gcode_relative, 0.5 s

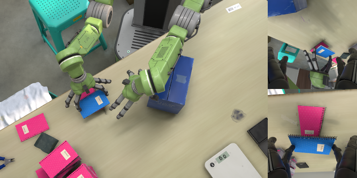R 652 -183 73, 23 23 -94, -69 73 1, 126, tips 18 -99 131, 18 103 128, -18 66 148, -18 -62 149. L 623 -43 163, -8 -37 -93, 98 -21 0, 126, tips 18 99 131, 18 -104 128, -18 -81 144, -18 81 144. Camera 926 32 1148, -31 -4 -95, -20 98 2

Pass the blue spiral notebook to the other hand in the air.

T1 G91 G1 X-11.0 Y14.8 Z29.4 A1.8 B-3.5 C26.9 S125.8
T2 G91 G1 X22.8 Y-11.0 Z-18.2 A0.4 B0.3 C1.7 S126.1
